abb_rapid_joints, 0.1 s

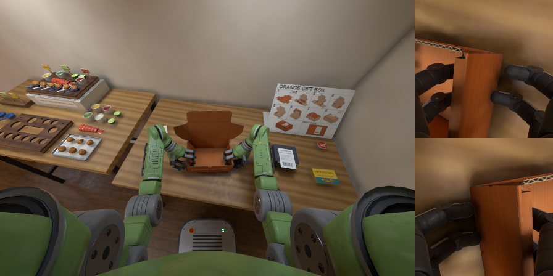R joints 6 -15 64 46 154 140 38, 437 -125 871, -20 47 -86, 9 88 46, 16, tips 19 -17 129, 18 15 129, -18 20 129, -18 -11 125. L joints 4 -16 59 57 152 148 41, 424 100 890, -21 -51 -84, -15 86 -49, 40, tips 18 29 130, 18 -27 131, -18 -31 131, -18 16 131. Torso joints 758. Base. Head 0 54. Camera 98 0 1595, 58 0 -81, 0 -100 0
T_ROB_R: MoveAbsJ [6.3,-15.4,64.1,45.7,154.4,139.5,38.3], vmax, fine, tool0;
T_ROB_R: g_MoveTo 15.9;
T_ROB_R: Set_thumb [18.6,-17.1,128.8];
T_ROB_R: Set_index [18.4,14.8,128.8];
T_ROB_R: Set_middle [-18.4,19.9,129.0];
T_ROB_R: Set_ring [-18.4,-11.1,125.2];
T_ROB_L: MoveAbsJ [4.3,-16.3,59.2,56.7,152.3,147.5,40.7], vmax, fine, tool0;
T_ROB_L: g_MoveTo 40.1;
T_ROB_L: Set_thumb [18.1,29.3,130.4];
T_ROB_L: Set_index [18.4,-26.9,130.9];
T_ROB_L: Set_middle [-18.4,-30.7,130.9];
T_ROB_L: Set_ring [-18.4,16.2,130.8];
Set_torso [757.8];
Set_base [0.0,0.0,0.0];
Set_head [-0.1,54.4];

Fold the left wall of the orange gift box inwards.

T_ROB_R: MoveAbsJ [6.7,-12.4,60.9,42.5,156.2,138.9,37.5], vmax, fine, tool0;
T_ROB_R: g_MoveTo 15.0;
T_ROB_R: Set_thumb [18.6,-16.9,128.7];
T_ROB_R: Set_index [18.4,14.0,129.1];
T_ROB_R: Set_middle [-18.4,16.4,128.5];
T_ROB_R: Set_ring [-18.4,-12.5,128.7];
T_ROB_L: MoveAbsJ [4.6,-15.5,58.7,56.0,152.3,147.3,40.5], vmax, fine, tool0;
T_ROB_L: g_MoveTo 35.2;
T_ROB_L: Set_thumb [18.1,25.3,129.4];
T_ROB_L: Set_index [18.4,-22.5,129.4];
T_ROB_L: Set_middle [-18.4,-26.1,129.3];
T_ROB_L: Set_ring [-18.4,12.6,128.8];
Set_torso [756.4];
